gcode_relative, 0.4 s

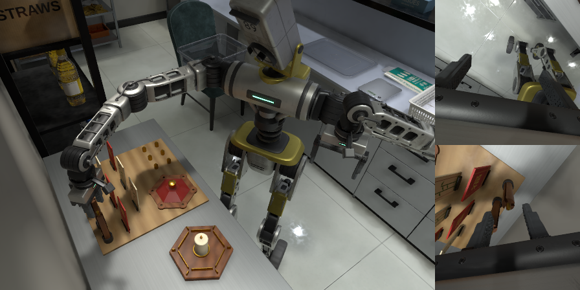R 593 -322 200, 0 0 -100, 95 30 0, 48. L 220 271 354, 0 0 -100, 0 -100 0, 110. Base. Camera 925 259 1010, -65 -33 -69, -48 88 3

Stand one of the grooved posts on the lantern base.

T1 G91 G1 X0.8 Y0.8 Z-15.8
